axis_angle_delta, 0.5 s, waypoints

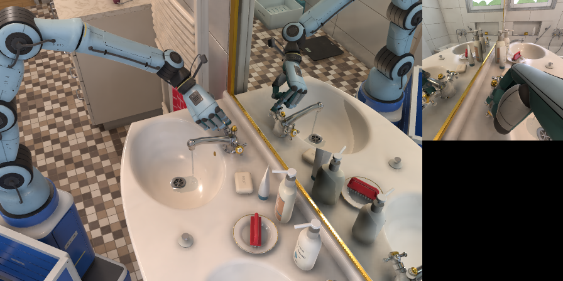R 624 -608 935, 32 -50 -80, -76 -64 9, 0, tips 25 52 96, 20 57 148, 7 52 88, -12 48 79, -26 46 71. Camera -301 -926 1822, 66 26 -71, 38 -93 0

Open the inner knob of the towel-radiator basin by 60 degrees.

position: -3.9 -1.4 4.6; rotation: -0.36 0.83 0.43 4.7; thumb: 0.0 0.0 0.1; index: 0.0 -0.1 -0.1; middle: 0.0 0.0 0.0; ring: 0.0 0.0 0.0; little: 0.0 0.0 0.0
